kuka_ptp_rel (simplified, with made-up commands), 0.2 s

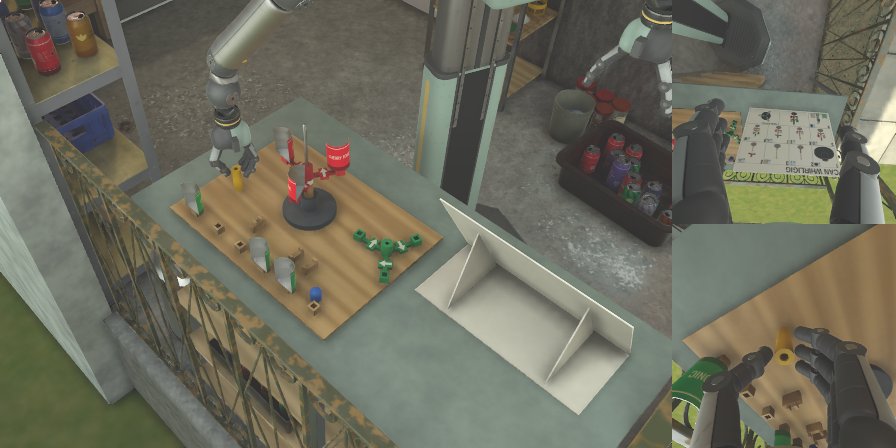R joints 109 75 126 83 36 11 19, 9 -714 77, 0 0 -100, 1 100 0, 25, tips 0 -22 145, 23 21 147, 0 20 147, -23 20 147. L joints 128 2 -110 93 -69 36 23, 481 -48 448, 0 0 -100, 93 37 0, 126, tips 0 76 145, 23 -74 147, 0 -74 147, -23 -74 147. Torso joints 888. Camera 1229 -950 1232, -62 25 -75, 38 92 0

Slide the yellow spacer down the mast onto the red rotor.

R: PTP_REL {A1 -0.02, A2 0.21, A3 0.25, A4 -0.28, A5 -0.23, A6 0.18, A7 -0.06}
R: GRIP(22.0)
R: SET_thumb({thumb_x 0.0, thumb_y 0.8, thumb_z 0.0})
R: SET_index({index_x 0.0, index_y -3.5, index_z 0.1})
R: SET_middle({middle_x 0.0, middle_y -3.5, middle_z 0.1})
R: SET_ring({ring_x 0.0, ring_y -3.5, ring_z 0.1})
